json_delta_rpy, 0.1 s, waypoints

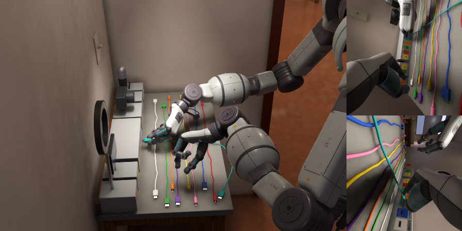R 727 -4 45, 81 28 -52, -25 96 14, 4, tips 19 41 153, 24 74 155, 9 56 79. L 555 203 103, 32 55 -77, -90 44 -7, 8, tips 21 -38 153, 23 -78 155, 9 -54 93. Base. Camera 327 1274 1084, 19 -80 -57, -98 -21 -4

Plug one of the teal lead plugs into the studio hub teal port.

{"right": {"position": {"x": 7.3, "y": 1.8, "z": -0.4}, "rotation": {"roll": -0.9, "pitch": 0.2, "yaw": -0.2}, "grip": 0.00, "thumb": {"thumb_x": 2.0, "thumb_y": 9.6, "thumb_z": -2.3}, "index": {"index_x": 1.3, "index_y": -8.3, "index_z": -2.4}, "middle": {"middle_x": 0.0, "middle_y": 0.1, "middle_z": 0.0}}, "left": {"position": {"x": 0.1, "y": -0.2, "z": -0.1}, "grip": 0.06, "thumb": {"thumb_x": 0.1, "thumb_y": -1.5, "thumb_z": -0.3}, "index": {"index_x": 0.0, "index_y": 1.0, "index_z": -0.5}, "middle": {"middle_x": 0.0, "middle_y": 0.0, "middle_z": 0.2}}, "base": {"forward": 0.1, "left": -0.6, "turn_left": 0.0}}
